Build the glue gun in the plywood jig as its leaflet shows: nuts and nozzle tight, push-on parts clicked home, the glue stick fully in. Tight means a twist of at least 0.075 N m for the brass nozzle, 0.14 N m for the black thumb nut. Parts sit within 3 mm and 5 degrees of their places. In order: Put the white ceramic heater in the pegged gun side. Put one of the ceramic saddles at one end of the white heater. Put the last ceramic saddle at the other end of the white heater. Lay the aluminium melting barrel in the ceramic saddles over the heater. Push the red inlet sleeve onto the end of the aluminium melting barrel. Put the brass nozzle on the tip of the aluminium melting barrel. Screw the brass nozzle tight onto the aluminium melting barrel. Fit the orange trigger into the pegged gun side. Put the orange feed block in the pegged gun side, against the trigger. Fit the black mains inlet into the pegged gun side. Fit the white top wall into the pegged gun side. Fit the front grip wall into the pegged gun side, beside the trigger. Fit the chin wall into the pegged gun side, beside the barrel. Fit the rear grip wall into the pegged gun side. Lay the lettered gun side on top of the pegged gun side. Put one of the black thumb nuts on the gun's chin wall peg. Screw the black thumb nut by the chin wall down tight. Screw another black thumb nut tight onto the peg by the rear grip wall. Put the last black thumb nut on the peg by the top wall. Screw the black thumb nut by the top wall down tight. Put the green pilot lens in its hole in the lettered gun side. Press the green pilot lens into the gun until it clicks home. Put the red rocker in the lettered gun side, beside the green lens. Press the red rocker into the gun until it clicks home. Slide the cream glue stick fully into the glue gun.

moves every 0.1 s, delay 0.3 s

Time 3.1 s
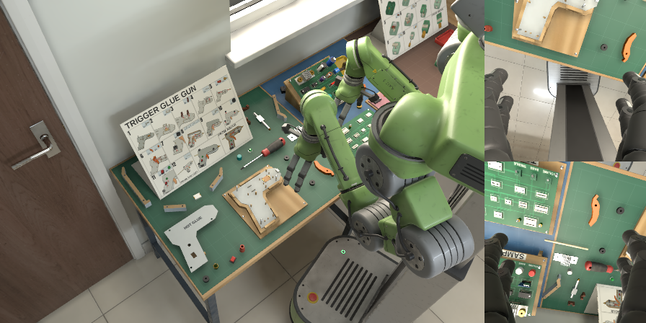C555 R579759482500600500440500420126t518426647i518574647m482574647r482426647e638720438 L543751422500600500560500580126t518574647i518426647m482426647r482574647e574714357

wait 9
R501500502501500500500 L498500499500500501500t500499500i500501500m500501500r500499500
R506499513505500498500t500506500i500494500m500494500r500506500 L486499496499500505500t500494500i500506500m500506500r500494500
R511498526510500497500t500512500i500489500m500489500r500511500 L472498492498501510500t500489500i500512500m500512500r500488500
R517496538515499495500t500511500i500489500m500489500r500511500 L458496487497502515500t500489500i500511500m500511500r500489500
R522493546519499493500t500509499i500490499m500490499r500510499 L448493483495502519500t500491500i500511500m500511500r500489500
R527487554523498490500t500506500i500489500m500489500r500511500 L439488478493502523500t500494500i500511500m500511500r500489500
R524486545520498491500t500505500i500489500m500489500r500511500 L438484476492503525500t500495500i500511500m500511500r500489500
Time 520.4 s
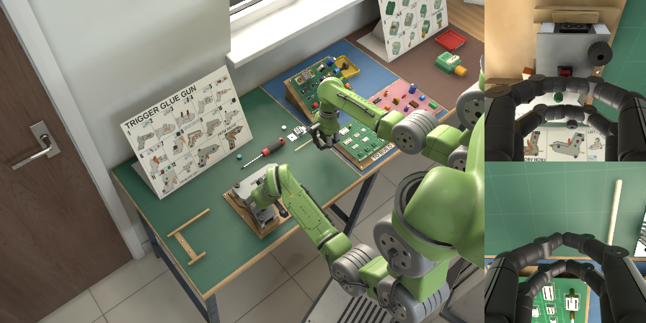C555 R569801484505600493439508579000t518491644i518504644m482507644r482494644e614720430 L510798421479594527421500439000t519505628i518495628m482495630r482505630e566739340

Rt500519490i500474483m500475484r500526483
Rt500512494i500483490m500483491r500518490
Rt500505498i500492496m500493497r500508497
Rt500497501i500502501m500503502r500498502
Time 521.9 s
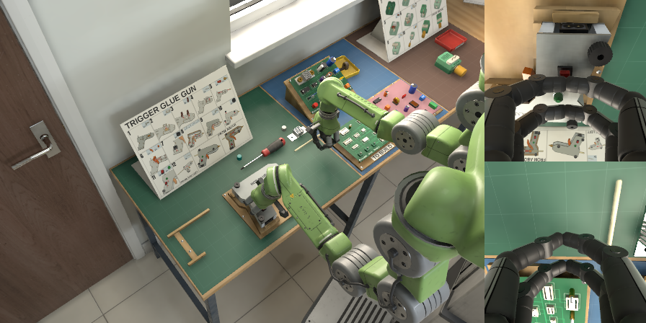C555 R569801484505600493439508579000t518491644i518504644m482507644r482494644e614720430 L510798421479594527421500439000t519505628i518495628m482495630r482505630e566739340

Rt500512495i500484491m500484492r500516492
Rt500519490i500474483m500474484r500526484
Rt500513494i500482490m500482490r500518490
Rt500505498i500492496m500492496r500508496
Rt500498501i500502501m500502501r500498501
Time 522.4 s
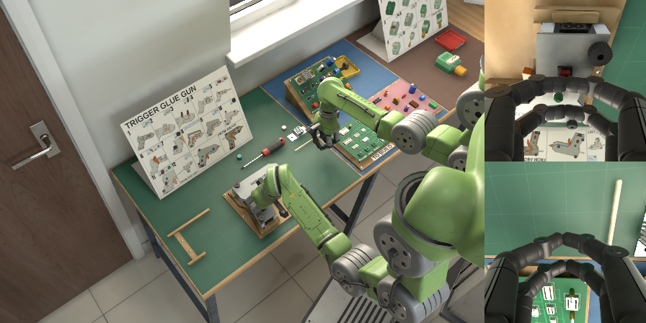C555 R569801484505600493439508579000t518492644i518503644m482506643r482495643e614720430 L510798421479594527421500439000t519505628i518495628m482495630r482505630e566739340

Rt500497500i500502501m500502501r500497501
Rt500498500r500498501
Rt500504498i500493497m500493497r500506497
Rt500514493i500481489m500481489r500519489
Rt500519490i500474483m500474484r500526484
Rt500514493i500481488m500481489r500519489
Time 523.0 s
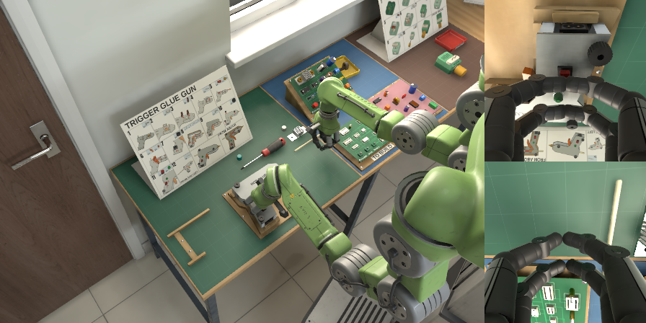C555 R569801484505600493439508579000t518490644i518504644m482507644r482493644e614720430 L510798421479594527421500439000t519505628i518495628m482495630r482505630e566739340

Rt500506497i500491495m500490495r500510495
Rt500499501i500501501m500500501r500499501
Rt500497501i500503502m500503502r500497502
hold
Rt500500499i500500499m500500499r500501500
Rt500510496i500486493m500486493r500514493
Rt500518491i500475484m500475485r500525485
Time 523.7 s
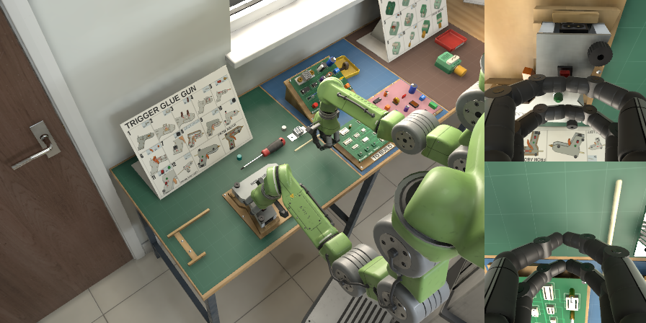C555 R569801484505600493439508579000t518490644i518505645m482508645r482493644e614720430 L510798421479594527421500439000t519505628i518495628m482495630r482505630e566739340

Rt500518491i500476485m500475485r500525485
Rt500510495i500485492m500485492r500515492
Rt500502499i500495498m500495498r500505498
Rt500497501i500502501m500502501r500497501
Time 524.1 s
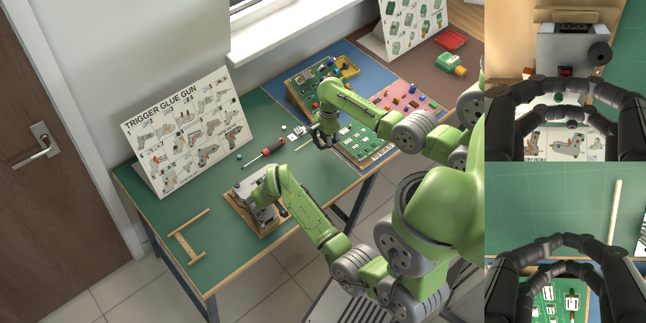C555 R569801484505600493439508579000t518493644i518503644m482506643r482495643e614720430 L510798421479594527421500439000t519505628i518495628m482495630r482505630e566739340

Ri500502501m500502501
hold
Rt500505498i500493497m500493497r500507497
Rt500514493i500481489m500481489r500520489
Rt500519489i500474482m500474483r500526483
Rt500513493i500482488m500482489r500519489
Rt500505498i500491496m500491496r500509496
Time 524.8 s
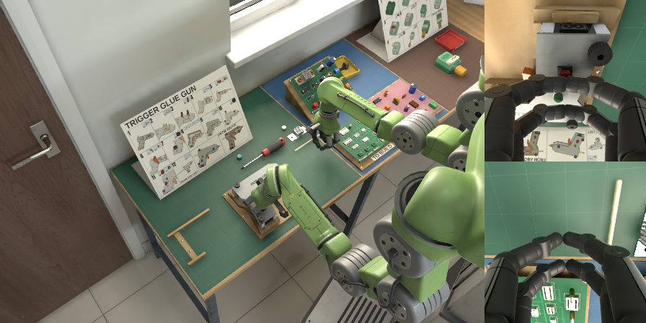C555 R569801484505600493439508579000t518491644i518504644m482506644r482494644e614720430 L510798421479594527421500439000t519505628i518495628m482495630r482505630e566739340

Rt500498501i500502501m500502501r500499501
Rt500497501i500503502m500503502r500497502
Rm500502501
Rt500501499i500499499m500498499r500501499
Rt500511495i500485492m500485492r500515492
Rt500519490i500474483m500474484r500526484
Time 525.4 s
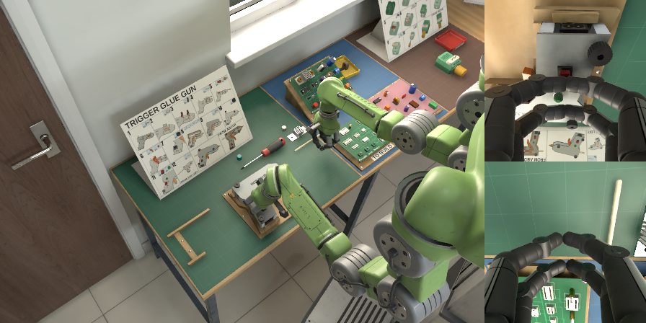C555 R569801484505600493439508579000t518490644i518506645m482508645r482493645e614720430 L510798421479594527421500439000t519505628i518495628m482495630r482505630e566739340

Ri500476485m500476486r500524486
Rt500509496i500486492m500486493r500514493
Rt500502500i500496499m500496499r500504499
Rt500497501i500502501m500502501r500497501
Ri500502501m500502501
hold
Rt500506497i500491496m500492496r500508496
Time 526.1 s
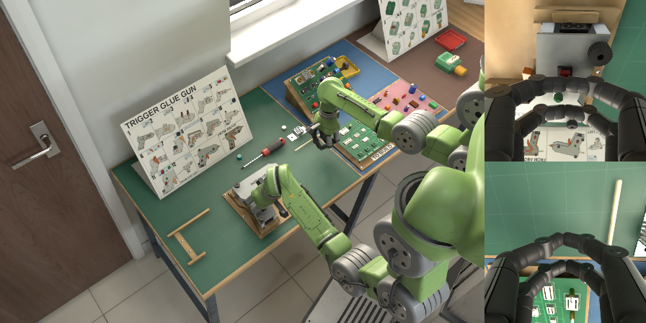C555 R569801484505600493439508579000t518492644i518504644m482506644r482494644e614720430 L510798421479594527421500439000t519505628i518495628m482495630r482505630e566739340

Rt500515493i500479488m500480489r500521489
Rt500518491i500475484m500476485r500524485
Rt500510496i500485492m500486493r500514493
Rt500502499i500495498m500496499r500504499
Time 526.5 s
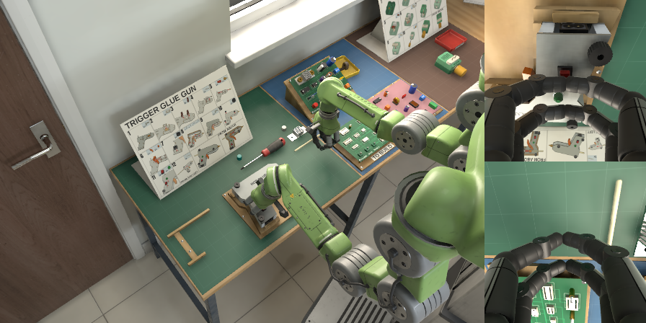C555 R569801484505600493439508579000t518492643i518503644m482506643r482495643e614720430 L510798421479594527421500439000t519505628i518495628m482495630r482505630e566739340

Rt500498501i500502501m500503502r500497502
Rt500498501
Rt500499500
Rt500503498i500495497m500494497r500506497
Rt500513494i500483490m500482490r500518490
Rt500519490i500474483m500473483r500527483
Rt500512494i500483490m500482490r500518490
Rt500504498i500492497m500492497r500508497
Rt500497501i500502501m500502501r500498501
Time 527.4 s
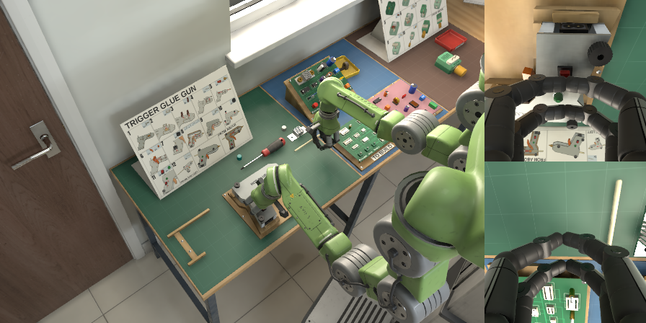C555 R569801484505600493439508579000t518492644i518503644m482506644r482495643e614720430 L510798421479594527421500439000t519505628i518495628m482495630r482505630e566739340

Ri500502501r500498501
hold
Rt500503499i500496498m500495498r500505498
Rt500512494i500483491m500483491r500516491
Rt500519489i500474483m500474483r500525483
Rt500515492i500479487m500479487r500521487
Rt500507496i500488494m500489494r500511494
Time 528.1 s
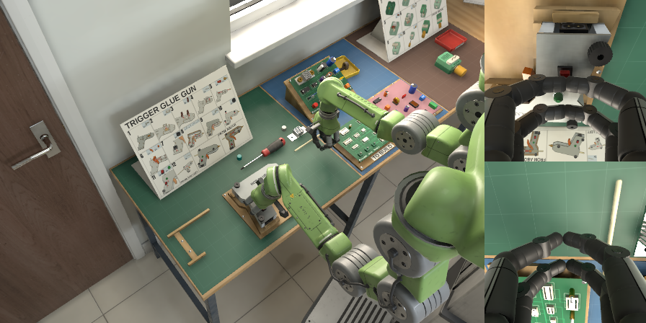C555 R569801484505600493439508579000t518491644i518504644m482507644r482494644e614720430 L510798421479594527421500439000t519505628i518495628m482495630r482505630e566739340

Rt500501500i500498500m500499500r500501500
Rt500497501i500503502m500503502r500496502
Rm500503501
hold
Rt500508496i500489494m500489494r500511494
Rt500517492i500477486m500477487r500523487
Rt500519490i500474483m500474484r500526484
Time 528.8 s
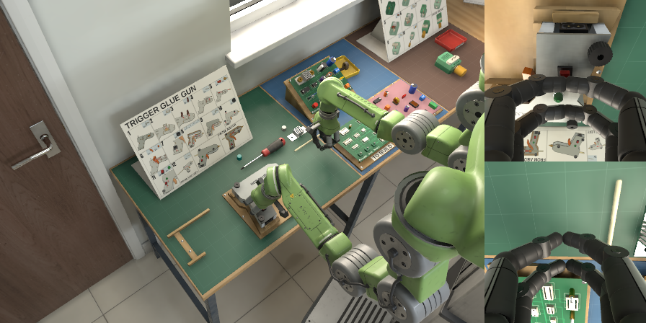C555 R569801484505600493439508579000t518489644i518505645m482509644r482492645e614720430 L510798421479594527421500439000t519505628i518495628m482495630r482505630e566739340

Rt500512494i500482489m500483491r500518490
Rt500505498i500492496m500492497r500508497
Rt500497501i500502501m500502502r500498502
Ri500503502m500503502r500497502
Rt500491502i500512505m500511504r500489504
Rt500470508i500532508m500529507r500468508
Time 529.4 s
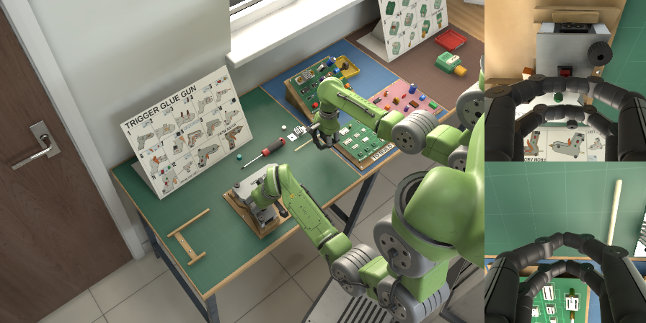C555 R569801484505600493439508579000t518492644i518504644m482506643r482494643e614720430 L510798421479594527421500439000t519505628i518495628m482495630r482505630e566739340

Rt500449506i500557505m500553506r500450507
Rt500449500i500551499m500549501r500444498
Rt500465494i500537494m500539494r500460493
Rt500485496i500520494m500521494 Lt500490494
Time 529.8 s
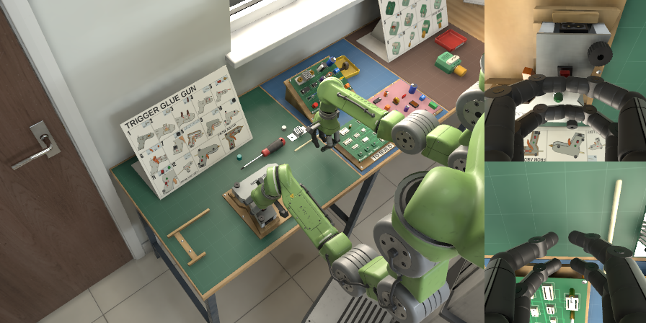C555 R569801484505600493439508579023t518479648i518518650m482519649r482481649e614720430 L510798421479594527421500439000t519505628i518495628m482495630r482505630e566739340

Rt500493497i500510496r500493497 Lm500519486r500481486
Rt500498499i500503498m500503498r500499499 Lt500491494i500516490m500518486
R499500498i500501499e499494500 Lt500490494m500519486e502495497
R493501494502500501500t500501500i500500499e499496497 L502505497
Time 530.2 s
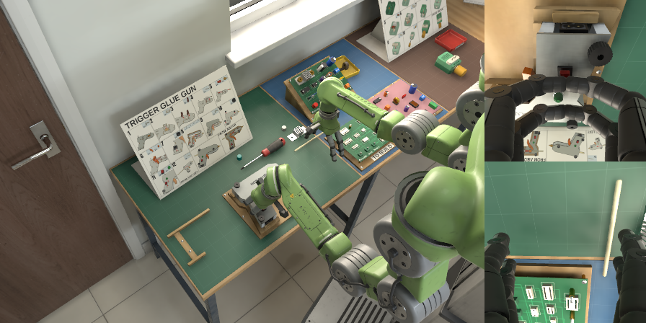C555 R569801484505600493439508579126t518426647i518575648m482574648r482424647e614720430 L510798421479594527421500439000t519505628i518495628m482495630r482505630e566739340

R485503490503500502500e499500493 L502502497i500517490r500480486
R481505485504500502500i500499500m500499500r500501500 L502499497
R479504484504500503500 L501494497i500517489
R483510486503500503500t500501500i500499500r500501500 L500484496t500489493m500520486
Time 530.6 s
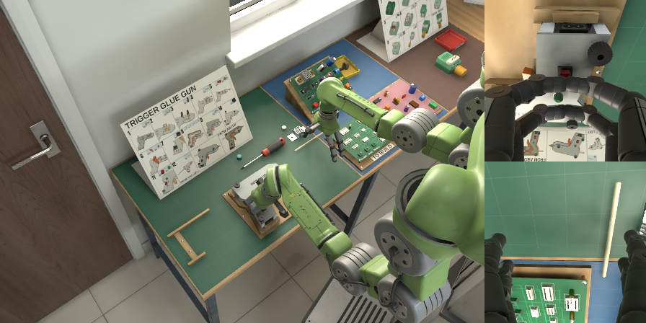C555 R567802482504600495439507579126t518425646i518575647m482575646r482425647e614719429 L510798421479594527421500439000t519506628i518495628m482495630r482505630e566737340

R488516490502500502500 L499476493i500517488
R494517495 L496473482
R499514498t500503500i500498500m500497500r500503500 L492475471
R500508500t500505502i500492503m500492503r500508503 L490477465
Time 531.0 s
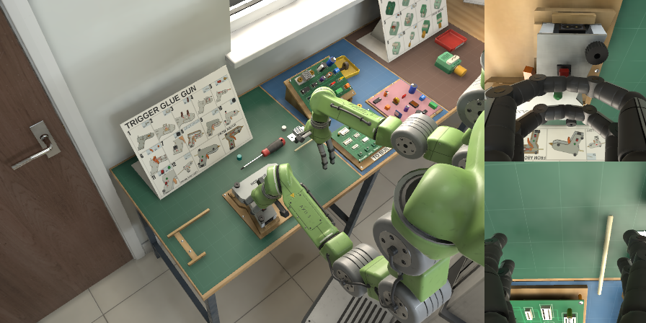C555 R559805477501600499439501579126t518426647i518574647m482574646r482426647e612722426 L510794419479594527421500439000t519506629i518496629m482495630r482505630e567736339

Rt500502500i500499500m500498500r500501500 L490480464500500500500
Rt500502500i500499500r500500499 L491484468t500491494i500515490m500517488r500482487
Rt500507502i500489503m500489503r500510503 L493488475t500495497i500509495m500511493r500488493
Rt500517504i500473505m500473505r500527505 L496493487t500500499i500502499m500505497r500495497
